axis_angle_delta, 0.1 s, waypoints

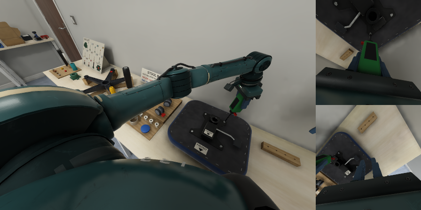R 502 -243 313, 10 -5 -99, -47 -88 -1, 20. L 629 -56 230, 18 -23 -96, 82 57 1, 42. Base. Head 37 46. Camera 92 49 589, 56 42 -71, 60 -80 0

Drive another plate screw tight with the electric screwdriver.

right position: 0.1 0.0 -0.1; rotation: 0.34 0.33 0.88 0.8
left position: 0.1 0.1 -1.0; rotation: 0.23 0.95 0.22 0.2; gripper: 3.0
base: 0.0 0.0 0.0
head: -0.3 0.0
